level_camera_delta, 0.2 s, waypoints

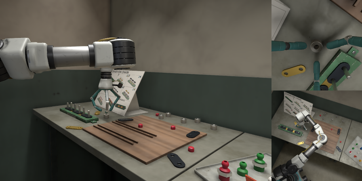R -158 270 1007, -1 100 0, -72 -1 -69, 47, tips 0 -30 168, 26 15 168, -26 15 167. Base. Camera 285, 0 13 99, 100 -2 0

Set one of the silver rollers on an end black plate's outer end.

R502504500501500500501t500500500i500500500m501500500 B500500500
